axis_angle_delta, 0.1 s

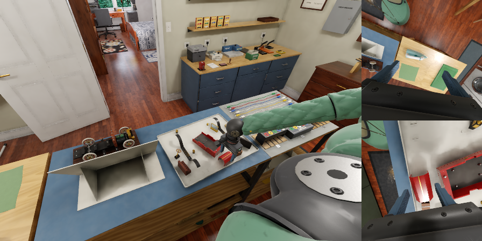R 425 -559 64, 0 0 -100, 100 1 0, 65. L 468 649 656, 0 0 -100, 0 100 0, 110. Base. Head -34 41. Camera 125 -46 790, 62 -42 -66, -56 -83 0

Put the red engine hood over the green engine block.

right position: 0.0 -0.2 -2.4; rotation: 0.25 0.71 0.66 0.2
left position: 0.1 0.0 0.0; rotation: -0.48 0.88 0.07 0.1
base: 0.0 0.0 0.0
